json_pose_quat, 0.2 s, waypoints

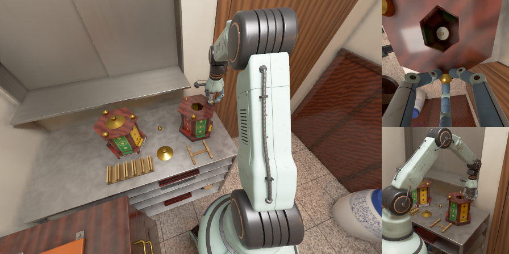R 478 -273 205, 0 0 -100, 57 -82 0, 18, tips 0 -16 145, 15 8 146, -15 10 145. Base. Head -34 51. Camera 33 168 756, 52 -35 -78, -56 -83 0
{"arm": {"position": [0.478, -0.273, 0.205], "rotation": [0.001, 0.954, 0.299, -0.002], "gripper": 0.018, "thumb": [0.000, -0.016, 0.145], "index": [0.015, 0.008, 0.146], "middle": [-0.015, 0.010, 0.145]}, "base": [0.000, 0.000, 0.000], "head": [-0.596, 0.898]}

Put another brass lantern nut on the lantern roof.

{"arm": {"position": [0.476, -0.274, 0.204], "rotation": [0.000, 0.998, 0.064, -0.002], "gripper": 0.003, "thumb": [0.000, -0.008, 0.142], "index": [-0.002, 0.002, 0.136], "middle": [-0.002, 0.001, 0.138]}, "head": [-0.594, 0.898]}
